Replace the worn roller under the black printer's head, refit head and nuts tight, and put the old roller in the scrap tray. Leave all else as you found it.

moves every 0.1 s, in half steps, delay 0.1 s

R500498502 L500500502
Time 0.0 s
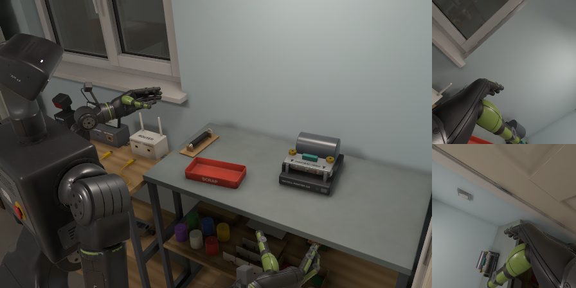C531 R523656402520494598595524482096t515488623i521606624m504606625r487607622l472604602e429698374 L437634549599498485485503401096t515512623i521394624m504394625r487393622l472396602e348700513

hold
Ri501500500r500489501l500498501
Ri502500500m501500500r500458494l502476507
Rm502500500r502437467l506446496
Rm502500500r503451448l507440468
Ri501500500l505464455
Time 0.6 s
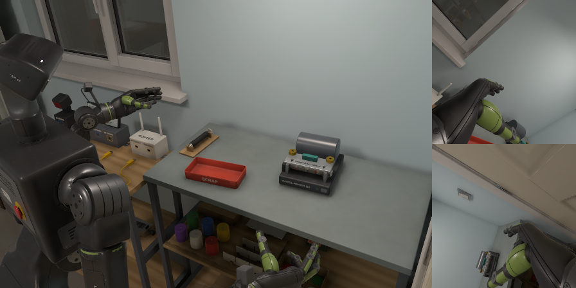C531 R523656402520493598595525482096t515488623i523606624m506606625r489542589l477548596e429698374 L437634549599498485485503401096t515512623i521394624m504394625r487393622l472396602e348700513

Rl501490466
Rl500501485
Rt500501500i500499500m500499500r500501495l500501494
R500498514497496495500t500512501i500485501m500488500
R501496533489490490500i500485501
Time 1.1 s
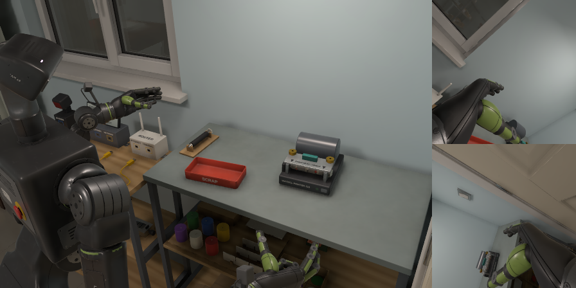C531 R523656402519494598596523483095t515492624i524600625m506602625r490540567l479539560e430698375 L437634549599498485485503401096t515512623i521394624m504394625r487393622l472396602e348700513

R503494561483480481500t500514501i500488500m500488500
R505492590474470472500t500512500i500489500m500488500
R504490608469464467500t500513500i500488500m500488500
R503490614467462467500t500513500i500489500m500488500
R503490616465462466500t500505500i500495500m500490500
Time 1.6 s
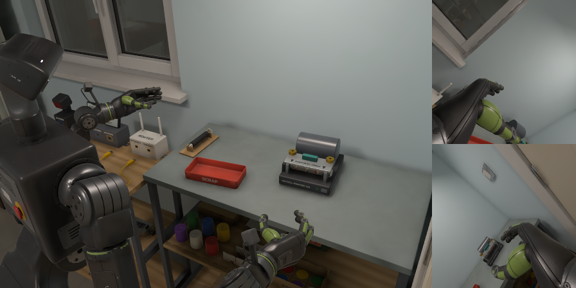C531 R523655423496513599600500504056t515511624i524580625m506584625r490540566l479539560e439697374 L437634550599498485485503401096t515512623i521394624m504394625r487393622l472396602e348700513

R503490614465462464500t500503500i500497500m500495500
R503488614467462465500t500502500m500497500
R500488617467462465500t500499500m500499500
R500488619467464465500t501510499i500494499m500494499r500500499l500500499e604452520
R500488617467464465500t500501500i500499500m500499500r499500500l501500500e607444530
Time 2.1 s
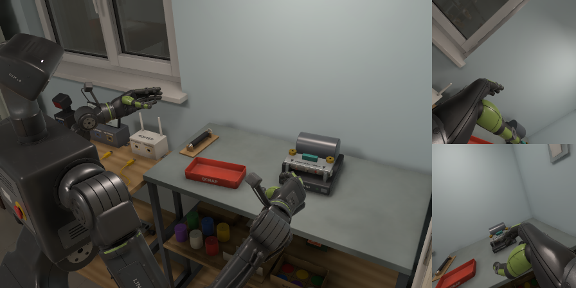C531 R523654453472547584588476542045t515516624i524575625m506576625r490540566l479539560e463689373 L437635550599498485485503401096t515512623i521394624m504394625r487393622l472396602e348700513

R498486619467462465500t500511499i500496500m500496499r500500499l500500499e609434541
R496488619467462465500t499498500i500503500m500502500r500500501l500500501e602430558
R496488617467464465500e593432579
R496488617467464465500i500503500e580436601
R494488618467464465500e565438621
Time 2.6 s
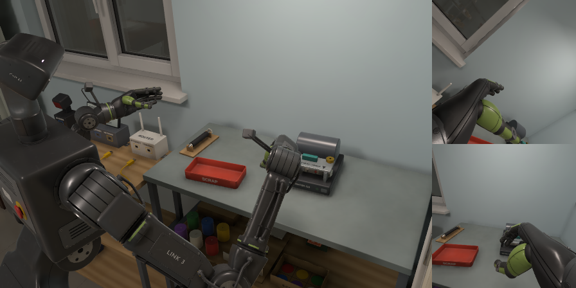C531 R523654485469581549554472580040t515519624i524575625m506575625r490540567l478539560e494669393 L438635550599498485485503401096t515512623i521394624m504394625r487393622l472396602e348700512

R492488620467464465500r500500499
R492488622467464465500
R490488622469462465500
R489488614469464465500
R488490605471466467500
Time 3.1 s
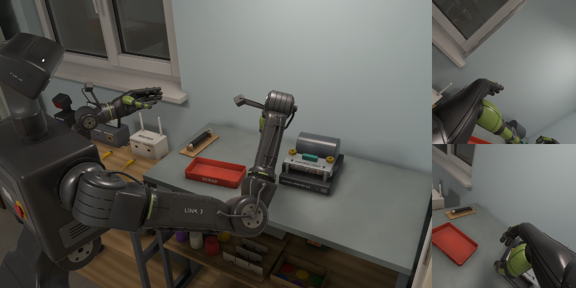C531 R523653515487598513516489598041t515519624i524575625m506575625r490540566l478539560e502649428 L437635550599498485485503401096t515512623i521394624m504394625r487393622l472396602e348700512

R489492583478474474500
R490494555487482482500
R494496527494490489500
hold
hold
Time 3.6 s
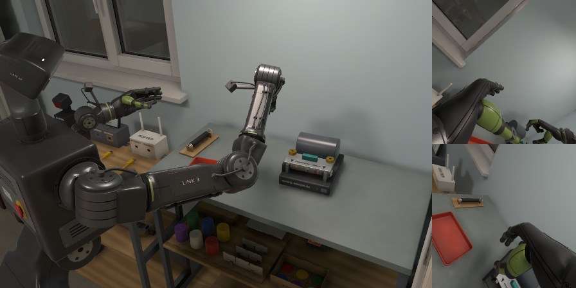C531 R522652528500600499500501600041t515519624i524575625m506575625r490540566l478539560e499639443 L437635550599498485485503401096t515512623i521394624m504394625r487393622l472396602e348700512

hold
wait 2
R498496500
R496496499
hold
hold
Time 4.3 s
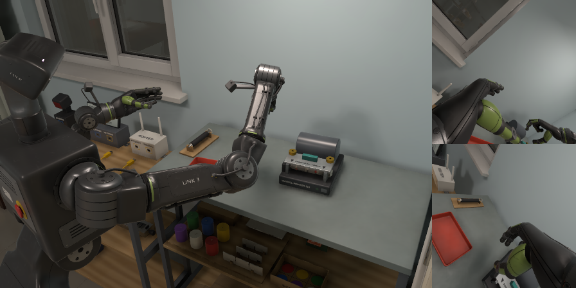C531 R522652528500600500500500600041t515519624i524575625m506575625r490540566l478539560e499639443 L437635550599498485485503401096t515512623i521394624m504394625r487393622l472396602e348700512

hold
Re495506509
Re487516520
Re482520526
Re480520527
Re477518529
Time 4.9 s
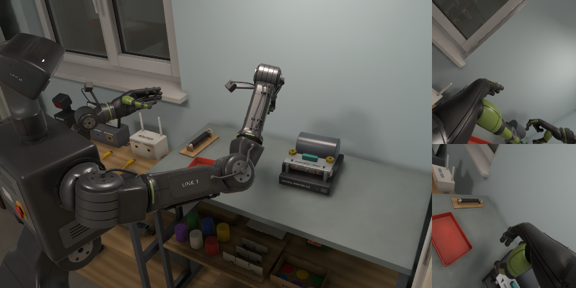C531 R522652528500600500500500600041t515519624i524575625m506575625r490540566l478539560e496643448 L437635550599498485485503401096t515512623i521394624m504394625r487393622l472396602e348700512

Re475518531
hold
hold
hold
B500499500
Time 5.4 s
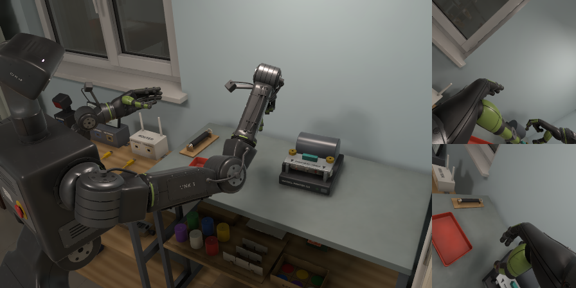C531 R522652528500600500500500600041t515519624i524575625m506575625r490540566l478539560e493645451 L437635550599498485485503401096t515512623i521394624m504394625r487393622l472396602e348700512

B503492502
B507481505
R505500495500500502500 B511469508
B514459510
R507500493 B518450511
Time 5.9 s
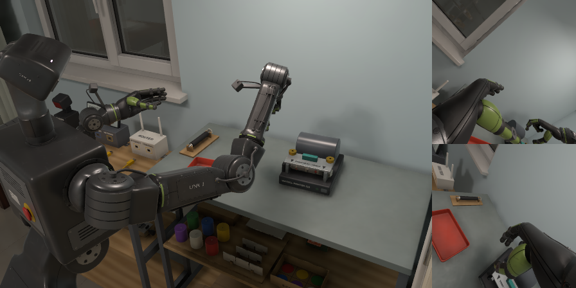C531 R529652526500600500498500600041t515519624i524575625m506575625r490540566l478539560e499645449 L444635547599498487487502401096t515512623i521394624m504394625r487393622l472396602e354700509

B520444513
B521440514
B522438515
B522440515
B521443514
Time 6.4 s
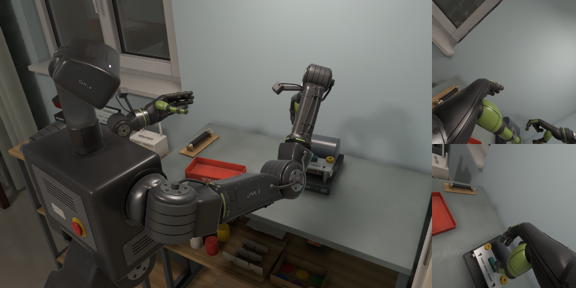C531 R558652519500600500493500600041t515519624i524575625m506575625r490540566l478539560e533645441 L471635535600498492492503400096t515512623i521394624m504394625r487393622l472396602e385700491

B519448513
B516455511
B512465509
B508476506
B504488503
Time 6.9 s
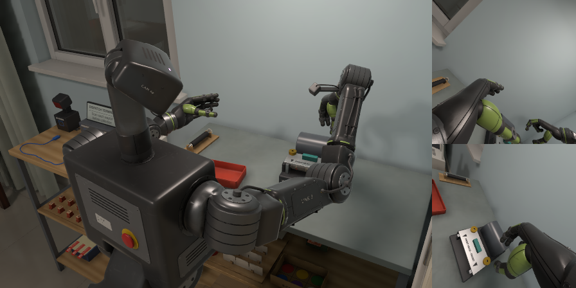C531 R576652515499600500489500599041t515519624i524575625m506575625r490540566l478539560e554645436 L489635528600499496496503400096t515512623i521394624m504394625r487393622l472396602e404700481

L491498502
hold
hold
hold
hold
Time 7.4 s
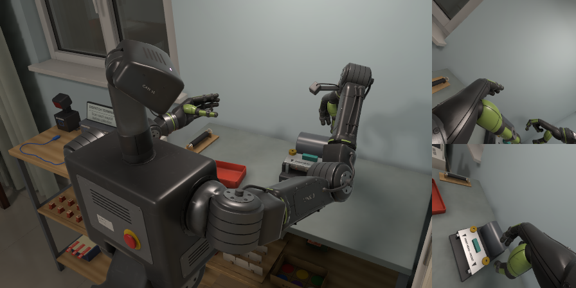C531 R575652516500600500489500599041t515519624i524575625m506575625r490540566l478539560e555645436 L488635528600498496496503400096t515512623i521394624m504394625r487393622l472396602e404700481

hold
hold
hold
E503500
E520500
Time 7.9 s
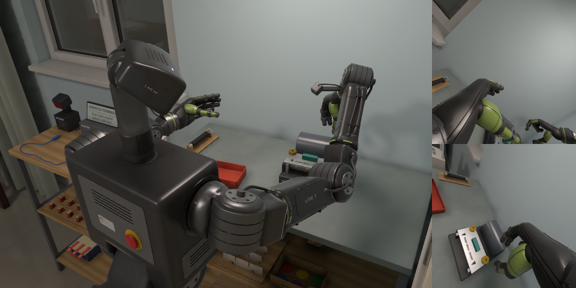C531 R576652516500600500489500599041t515519624i524575625m506575625r490540566l478539560e555645436 L489635528600498496496503400096t515512623i521394624m504394625r487393622l472396602e405700481

E550501
E585502
E613502
E628503
E626502
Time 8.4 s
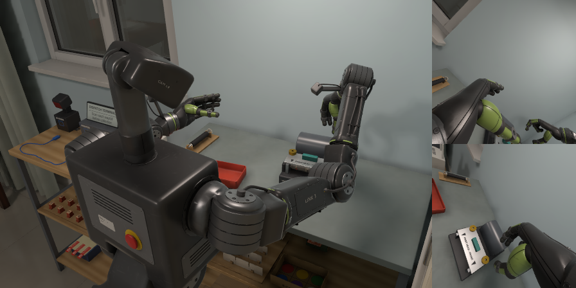C531 R576652516500600500489500599041t515519624i524575625m506575625r490540566l478539560e555645436 L489635528600498496496503400096t515512623i521394624m504394625r487393622l472396602e405700481

E607502
E574501
hold
hold
hold
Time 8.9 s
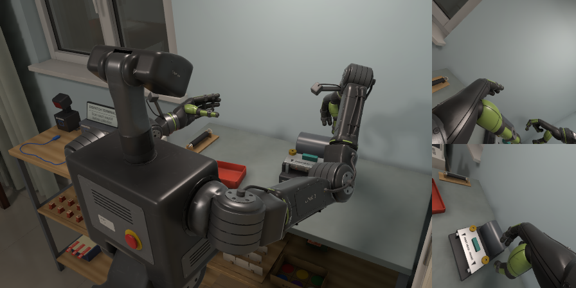C531 R576652516500600500489500599041t515519624i524575625m506575625r490540566l478539560e555645436 L489635528600498496496503400096t515512623i521394624m504394625r487393622l472396602e405700481

hold
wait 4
Li501500500r500511501l500502501
Li502500500m501500500r500542494l502524507
Li502500500m502500500r502563467l506554496
Lr503549448l507560468
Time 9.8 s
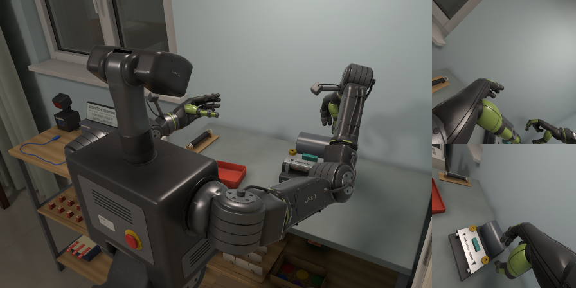C531 R576652516500600500489500599041t515519624i524575625m506575625r490540566l478539560e555645436 L489635528600498496496503400096t515512623i522395624m504394625r487412622l472404606e405700481

Lr502521458l505536455
Ll501510466
Ll500499485
Lt500499500i500501500m500501500r500499495
R502506486 L508500498503504505500t500488501i500515501m500512500r500499496l500499497
